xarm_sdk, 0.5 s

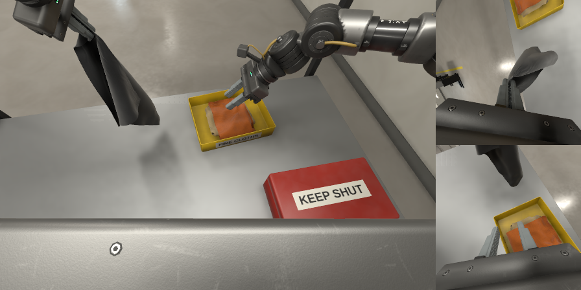R 532 -37 209, -2 65 -76, 100 5 1, 39. L 530 277 425, 52 2 -86, -82 30 -49, 3. Base. Head 0 61. Camera 116 0 673, 48 0 -87, 0 -100 0
right.set_servo_cartesian([532.4, -36.7, 208.5, 179.0, -40.8, 93.5])
right.set_gripper_position(298)
left.set_servo_cartesian([530.4, 276.8, 425.3, -150.2, 9.7, -104.4])
left.set_gripper_position(22)
base.move(0.0, 0.0, 0.0)
head.move(0.0, 61.0)

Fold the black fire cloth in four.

right.set_servo_cartesian([525.3, 0.9, 207.4, 178.7, -52.0, 89.9])
left.set_servo_cartesian([532.7, 277.5, 429.3, -155.1, 21.0, -121.1])
left.set_gripper_position(0)
